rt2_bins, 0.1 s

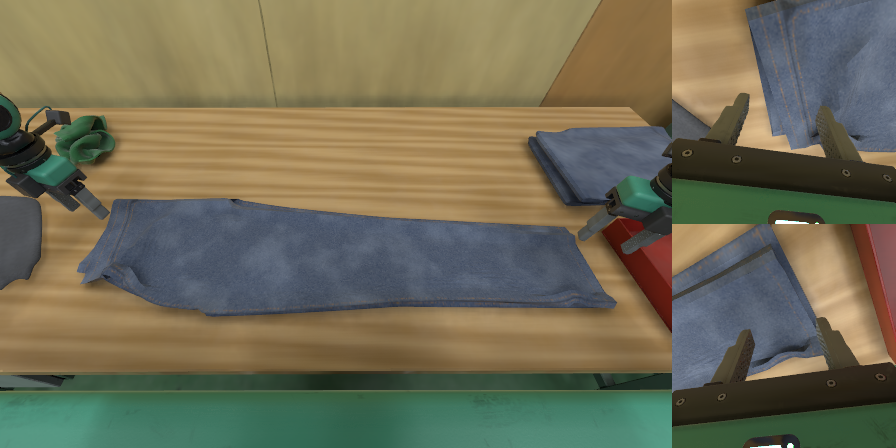R 434 -492 896, 1 8 -100, -33 -94 -8, 65. L 512 494 895, 0 -8 -100, -32 -94 7, 70. Base. Head 0 52. Camera 128 0 1336, 61 0 -79, 0 -100 0

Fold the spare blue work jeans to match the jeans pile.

0 128 128 121 128 128 141 104 128 129 120 127 130 141 92 128 128 128 128 128
